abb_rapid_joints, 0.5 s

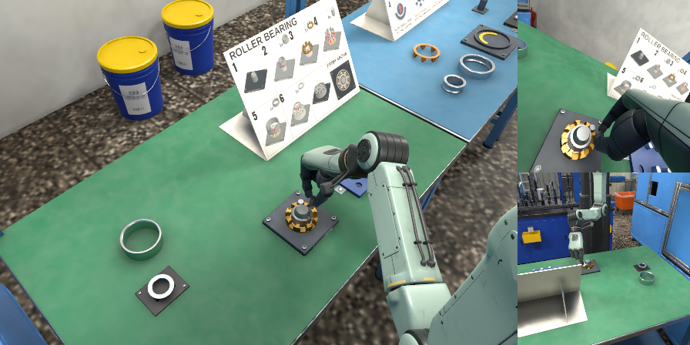R joints 36 -7 111 18 -73 -23, 470 -184 70, -1 8 -100, 98 -21 -3, 2, tips 19 41 148, 22 70 150, 8 54 76, -14 52 67. Torso joints 750. Camera 108 288 818, 50 -43 -76, -64 -77 1
MoveAbsJ [36.1,-6.7,110.5,17.8,-72.6,-23.1], vmax, fine, tool0;
g_MoveTo 1.7;
Set_thumb [19.4,40.8,148.3];
Set_index [21.8,69.6,150.4];
Set_middle [8.4,53.6,76.2];
Set_ring [-14.2,52.1,67.2];
Set_torso [750.1];

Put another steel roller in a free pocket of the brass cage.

MoveAbsJ [35.6,-7.3,109.0,17.8,-70.5,-23.3], vmax, fine, tool0;
g_MoveTo 0.0;
Set_thumb [21.3,50.6,145.4];
Set_index [23.5,59.3,147.1];
Set_middle [8.4,52.8,76.7];
Set_ring [-14.2,52.2,67.2];
